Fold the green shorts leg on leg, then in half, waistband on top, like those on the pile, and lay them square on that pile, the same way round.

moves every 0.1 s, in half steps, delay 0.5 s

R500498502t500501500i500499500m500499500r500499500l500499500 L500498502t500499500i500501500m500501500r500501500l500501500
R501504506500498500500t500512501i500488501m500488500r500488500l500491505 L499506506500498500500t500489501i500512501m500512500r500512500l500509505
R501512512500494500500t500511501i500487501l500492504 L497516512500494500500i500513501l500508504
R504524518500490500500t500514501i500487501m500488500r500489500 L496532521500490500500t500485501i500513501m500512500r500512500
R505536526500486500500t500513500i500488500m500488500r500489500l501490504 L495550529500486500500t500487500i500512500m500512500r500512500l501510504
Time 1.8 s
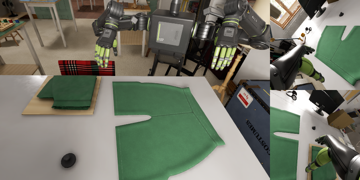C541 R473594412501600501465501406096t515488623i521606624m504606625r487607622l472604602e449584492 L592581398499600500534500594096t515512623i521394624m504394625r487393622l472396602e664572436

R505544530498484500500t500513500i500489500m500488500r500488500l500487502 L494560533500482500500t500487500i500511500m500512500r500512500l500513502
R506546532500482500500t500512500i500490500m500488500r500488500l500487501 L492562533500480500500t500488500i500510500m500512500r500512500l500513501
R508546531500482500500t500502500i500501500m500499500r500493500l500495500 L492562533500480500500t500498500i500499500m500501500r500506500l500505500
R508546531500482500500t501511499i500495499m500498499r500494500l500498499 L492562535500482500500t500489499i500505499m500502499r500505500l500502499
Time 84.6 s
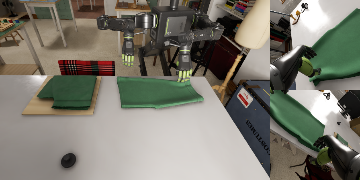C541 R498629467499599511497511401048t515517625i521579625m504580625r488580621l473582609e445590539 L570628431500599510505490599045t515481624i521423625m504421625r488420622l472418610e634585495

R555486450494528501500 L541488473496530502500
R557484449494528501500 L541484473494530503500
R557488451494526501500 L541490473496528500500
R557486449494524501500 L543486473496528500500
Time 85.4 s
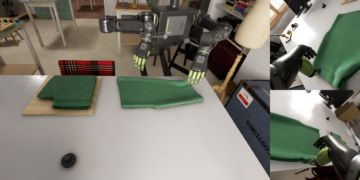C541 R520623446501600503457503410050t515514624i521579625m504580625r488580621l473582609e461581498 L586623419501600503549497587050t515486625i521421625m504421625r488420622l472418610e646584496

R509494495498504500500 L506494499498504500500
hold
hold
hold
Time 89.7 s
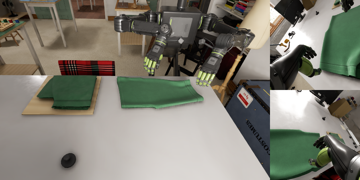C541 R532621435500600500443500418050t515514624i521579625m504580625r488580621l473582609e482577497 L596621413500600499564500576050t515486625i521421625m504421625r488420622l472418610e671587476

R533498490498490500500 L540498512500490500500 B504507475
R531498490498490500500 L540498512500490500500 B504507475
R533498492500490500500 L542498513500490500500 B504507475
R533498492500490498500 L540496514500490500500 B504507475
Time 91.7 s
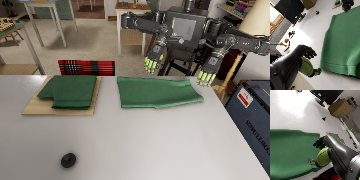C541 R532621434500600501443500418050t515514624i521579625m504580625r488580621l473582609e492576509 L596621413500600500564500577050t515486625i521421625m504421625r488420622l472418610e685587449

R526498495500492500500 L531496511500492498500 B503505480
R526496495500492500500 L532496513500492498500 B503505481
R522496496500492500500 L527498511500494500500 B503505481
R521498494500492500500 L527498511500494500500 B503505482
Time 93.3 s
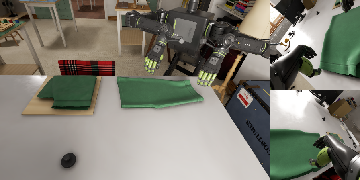C541 R532622434499600501443500418050t515514624i521579625m504580625r488580621l473582609e498576515 L596622413500600500564500577050t515486625i521421625m504421625r488420622l472418610e688586436

R508498499498498500500 L511498505 B501502493
R508498499498498500500 L511498505500498500500 B501502493
R506498501500498500500 L509498505500498500500 B501502494
R506498501500498500500 L507498505500498500500 B501501496
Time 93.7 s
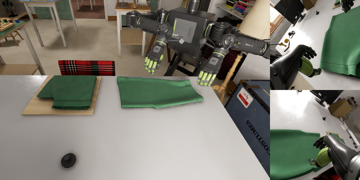C541 R533621434500600501443500418050t515514624i521579625m504580625r488580621l473582609e499576516 L596621413500600500564500577050t515486625i521421625m504421625r488420622l472418610e688586434

R504496502500498500500 B501501497
R502496502 L502496504
B500500498
hold
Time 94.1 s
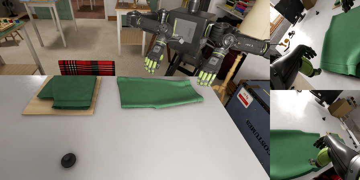C541 R533621434500600500443500418050t515514624i521579625m504580625r488580621l473582609e500576516 L597621413500600500564500577050t515486625i521421625m504421625r488420622l472418610e688586433

hold
L500498504
hold
hold
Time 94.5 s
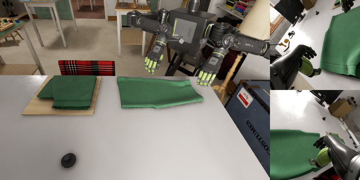C541 R533621434500600500443500418050t515514624i521579625m504580625r488580621l473582609e500576516 L596621413500600500564500577050t515486625i521421625m504421625r488420622l472418610e688586432

hold
R507498505498502500500 L500498498500504500500
R517500506498504498500 L499498494502508502500
R533502510496508498500 L499500488504516504500
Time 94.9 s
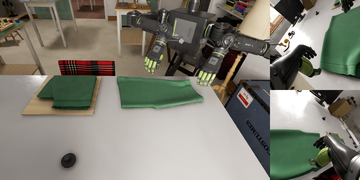C541 R532621434500600500443500418050t515514624i521579625m504580625r488580621l473582609e500576516 L596621413500600500565500576050t515486625i521421625m504421625r488420622l472418610e688586433

R546502513494510499500 L500504482504522504500
R550504513494512499500 L500506480504524504500
R550506513494514497500 L498506482504526504500
R550508513494514497500 L496506484506526503500
R550508513494512497500 L496506484506526503500
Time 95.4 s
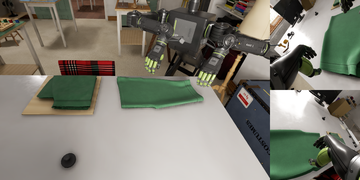C541 R535622435501600499441500419050t515514624i521579625m504580625r488580621l473582609e501576515 L596622412499600501568500573050t515486625i521421625m504421625r488420622l472418610e689585433

R547508511494514497500 L497506488506526503500
R547508509494514497500 L497506490506526503500
R547508507494512497500 L499508494504526504500
R549510507494514497500 L500510496504526504500
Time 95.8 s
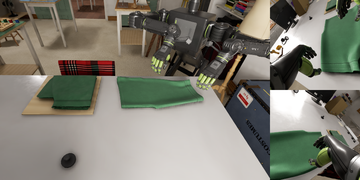C541 R544623437502600495434497425050t515514624i521579625m504580625r488580621l473582609e504576512 L596623408497600505579499561050t515486625i521421625m504421625r488420622l472418610e690586434

R557516506492516497500 L500512500507526505500
R565520503494516497500 L498516502507526505500
R569522502493516495500 L494520505505526506500
R569526502493516495500 L493522507505526506500
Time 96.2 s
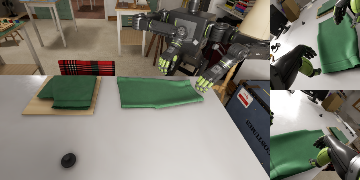C541 R556625439503599489426495433050t515514624i521579625m504580625r488580621l473582609e512578506 L595625405497599511591498542050t515486625i521421625m504421625r488420622l472418610e689586434

R564528499493516495500e565534469 L491522511505524508500
R558528498493516495500 L491522513505522506500
R542522499496512496500 L493518511504516504500
R526512499498508498500 L495512509502512502500
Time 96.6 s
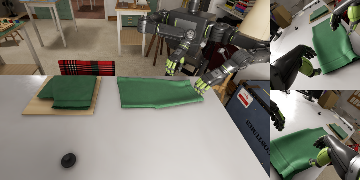C541 R569629439504599484419494442050t515514624i521579625m504580625r488580621l473582609e523581499 L595629404496599516597500524050t515486625i521421625m504421625r488420622l472418610e687588432

R510504501 L497502506500506502500
L498498504
hold
hold
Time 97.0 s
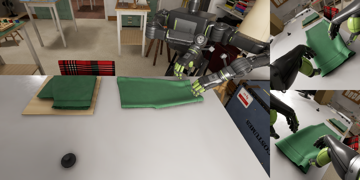C541 R582635438506598479412495453050t515514624i521579625m504580625r488580621l473582609e534587494 L593634406495598521600504506050t515486625i521421625m504421625r488420622l472418610e685590431

hold
hold
R498498504 L498498504
hold
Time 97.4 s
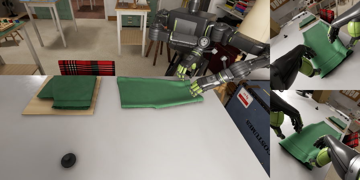C541 R584637438505597478411495455050t515514624i521579625m504580625r488580621l473582609e536588493 L592635407494597522600505503050t515486625i521421625m504421625r488420622l472418610e684590430

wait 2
R500514502 L498512502
R500528502 L498528504
R500534502 L500536504
R498534502 L500534504
R500534502 L500534504
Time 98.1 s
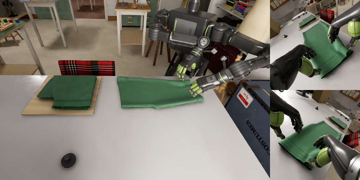C541 R584637438506597478411495455050t515514624i521579625m504580625r488580621l473582609e536588493 L592635407494597522600505503050t515486625i521421625m504421625r488420622l472418610e684590430

R500532500e506532501 L500532504
R500520502e504528502 L500518504
R498506502
Rt501501500
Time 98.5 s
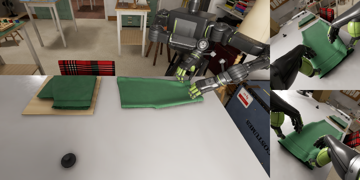C541 R584643438506597478411495455050t515514624i521579625m504580625r488580621l473582609e536591493 L592641407494597522600505503050t515486625i521421625m504421625r488420622l472418610e684592430

hold
L498498502
R500500502 L498502502
R500502502 L500504502
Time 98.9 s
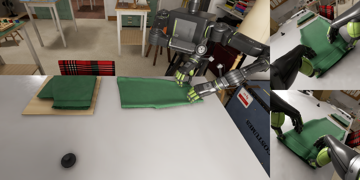C541 R585649438506598479411495455051t515514624i521579625m504580625r488580621l473582609e536595494 L592647407494597522600505503050t515486625i521421625m504421625r488420622l472418610e684593430

R500504502 L500504502
R500504502 L500504502
R500504502 L500504502
L500504502r499500499
hold
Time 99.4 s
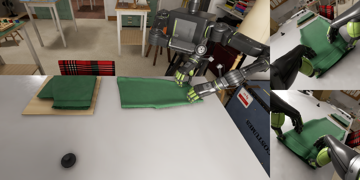C541 R584649438506597478411495455050t515514624i521579625m504580625r488580621l473582609e537595494 L592648407494597522600505503050t515486625i521421625m504421625r488420622l472418610e684593430

R498502502
Rt499499501 L500504502
R500502502 Lr499500501
hold
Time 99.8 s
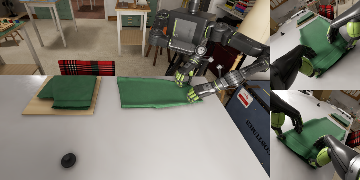C541 R584650438506597478411495455049t516515624i521579625m504580625r488580621l473582609e537596494 L592648408494597521600506503050t515485625i521421625m504421625r488420621l472418610e684593430

L500504502502500498500t501501499
Rt499498500
hold
Rt498497499
Lm499499500r499501501
Lt500501501
Rt499504500i500495500m500495500r500495500l500494500 Lt500496501i500505500m500505500r500505500l500504500
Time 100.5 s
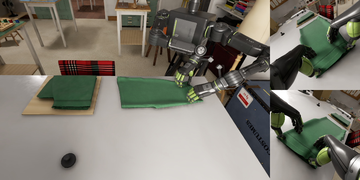C541 R585650438506597478411495455049t516516625i521579625m504580625r488580621l473582609e537596494 L592648408494597522600505503050t515485624i521421625m504421625r488420621l472418610e683593430

R498504502t500504500 Lt500495501r500505500
Rt500504500i500495500m500495500r500495500l500494500 Li500505500r500505500
R498504500t500504500i500495500m500495500r500495500l500494500 Lt500495500i500505500m500505500r500505500l500504500
Rt499504500i500495500m500495500r500495500l500494500 Li500505500m500505500r500505500
Rt499500500i500495500m500495500r500495500l500495500 Lt500495500i500505500m500505500r500505500l500504500
Rt499499500i500495500m500495500r500495500l500495500 Lt500495500i500505500m500505500r500505500l500504500
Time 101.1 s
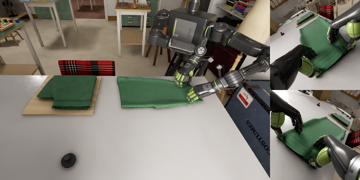C541 R585650438506597478411495455046t515516624i521577625m504578625r488578621l473579609e537596494 L592648408494597522600506503047t515485624i521423625m504423625r488421622l472420610e683593430

Ri500495500m500495500r500495500l500495500 L500506502t500495500i500505500m500505500r500505500l500504500
Ri500495500m500494500r500495500l500495500 Lt500494500i500505500m500505500r500505500l501505500
Ri500495500m500494499r500495500l500495500 Lt499494500i500505500m500506500r499506500l501505500
Ri500495500m500494499r500495500l500495500 Lt499494500i500505500m500506500l500505500
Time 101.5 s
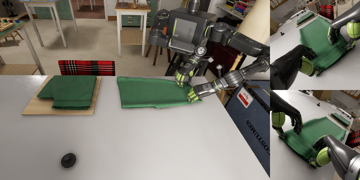C541 R585650438506597478411495455038t516517624i521570625m504572626r488572622l472571609e537596494 L592648408494597522600506503036t515480625i521430625m504428625r488425622l472425610e683593430

Ri500494500m499494499r500495500l500495500 Lt499493499i500505500m500506499r500506500l500505500
Ri500494500m499494500r500495500l500495500 Lt500493499i500505500m500507499r500506500l500505500
Ri500494500m500495500r500495500l500495500 Lt500493499i500506500m500501499r500506500l500506500
Ri500494499m500494499r500495500l500495500 L504504502i500506500r500507499l500506500
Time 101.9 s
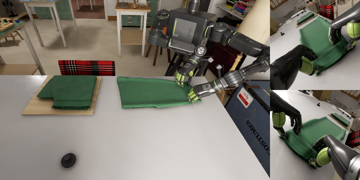C541 R584650438506597478411495455035t516516624i521564626m505567626r488566622l472565609e537596494 L592648408494597522600506503027t516476625i521436625m504432626r488429622l473431610e683593430

Ri500493499m500493499r500495500l500495500 Lt500494500i500507500r500504499l500506500
Rr500494500l501495500 L502506500t500494500i500507499r500501499l500506500
Ri500495500m500494499r500494500l501495500 Lt499494499i500509498l500506500
R500504504i500496499m500494499r500494499l500495500 Lt499492499i500509498l500506500
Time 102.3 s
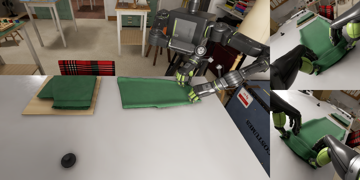C541 R584650438506597478411495455029t515516624i521557626m504563626r488561622l472559609e537596494 L592648408494597522600506503018t515471625i521441626m504435626r487433622l472437610e683593430

Ri500495499m500494499r500493499l500496500 Lt500486496i499509497m500503499r500501500l500501499
Rm500495500r500493499 Lt502473490i498515494m500507498r500502499
Rm500495500r500494499 Lt504462481i497521490m500511497r500504499l500499500
Rm500495500r500498499 Lm500510497
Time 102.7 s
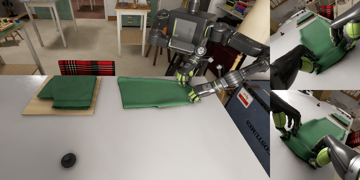C541 R584650438506597478411495455024t515515624i521551625m504558626r487556623l473553609e537596494 L592648408494597522600505503013t516468625i522446626m504434625r487435621l472444610e683593430

Rm500494500 Li496522489
Rt500519498i499495498m501496498r501497499 Lt504465482i497523489r501503499l501501500
Rt502533492i498488494m501493495r501497499 L502504500i497524489m500506498
R502504504t504544485i497482490m501489493r501495498 Lt504465482l500501500
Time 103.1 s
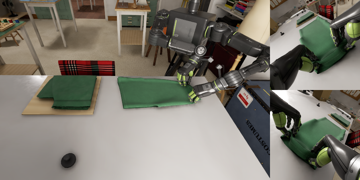C541 R584650438505597478411495455019t516515624i521547625m504552626r487550622l472549609e537596494 L592648408494597522600505503006t516463624i523448626m504437624r487436621l472446609e683593430

Rt504535486i498485492m501490495 Lt504465482l500501500
R500504502 Lm500507497l500502500
Rt503532486m502491497 Lt504464481i496525488
Rt503533485
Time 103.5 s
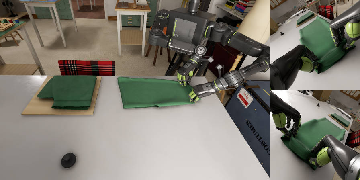C541 R584650438505597478411495455003t516528623i521543623m504548624r487548622l472549609e537596494 L592648408494597522600505503003t516462624i522447626m504441624r488437621l473447609e683593430

hold
Rr500499500
Rm499492495
L500506500
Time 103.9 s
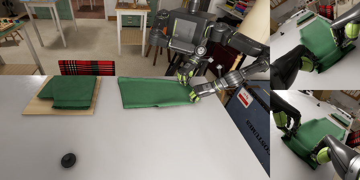C541 R584650438505597478411495455000t516531623i521545624m504545624r488545620l472549609e537596494 L592648408494597522600505503003t516462624i522447626m504441624r488438620l472449609e683593430

Rr501499500
Rt503534485
hold
R500506504
hold
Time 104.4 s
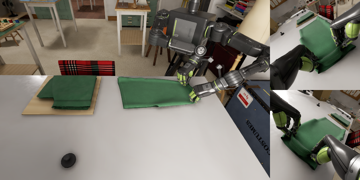C541 R584650438505597478411495455000t516531623i521545624m505545624r488544620l472549609e537596494 L592648408494597522600505503003t516462624i522447626m504442624r488438620l473449609e683593430

R500504502
hold
L502504502
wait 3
R498492504500500498500 L500494500
R496480502 L498482498500500496500
